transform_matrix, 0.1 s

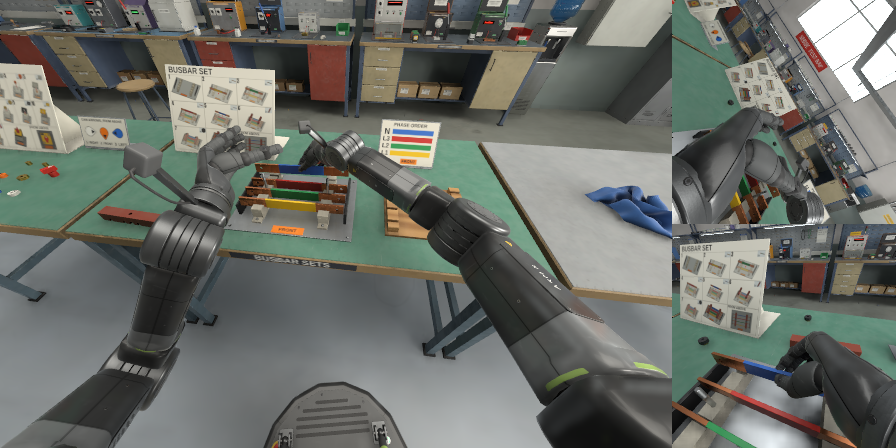R 729 62 84, 17 62 -76, 98 -13 11, 1, tips 15 39 124, 20 56 126, 4 55 125, -13 53 122, -27 53 109. L 515 119 279, 74 -67 8, -67 -74 6, 96, tips 15 12 123, 21 -106 124, 4 -106 125, -13 -107 122, -28 -104 102. Base. Camera 120 -4 479, 67 -5 -74, -6 -100 1
right matrix: 0.031 0.984 0.174 0.729 0.771 -0.134 0.623 0.062 0.636 0.114 -0.763 0.084; gripper: 0.001; thumb: 0.015 0.039 0.124; index: 0.020 0.056 0.126; middle: 0.004 0.055 0.125; ring: -0.013 0.053 0.122; little: -0.027 0.053 0.109
left matrix: -0.021 -0.672 0.741 0.515 0.096 -0.739 -0.667 0.119 0.995 0.058 0.080 0.279; gripper: 0.096; thumb: 0.015 0.012 0.123; index: 0.021 -0.106 0.124; middle: 0.004 -0.106 0.125; ring: -0.013 -0.107 0.122; little: -0.028 -0.104 0.102
base: 0.000 0.000 0.000

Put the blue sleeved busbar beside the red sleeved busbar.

right matrix: 0.028 0.984 0.177 0.729 0.768 -0.134 0.626 0.062 0.640 0.118 -0.760 0.084; gripper: 0.000; thumb: 0.016 0.060 0.116; index: 0.020 0.043 0.121; middle: 0.004 0.051 0.124; ring: -0.012 0.050 0.121; little: -0.027 0.052 0.109
left matrix: -0.022 -0.672 0.741 0.515 0.096 -0.739 -0.667 0.119 0.995 0.056 0.081 0.279
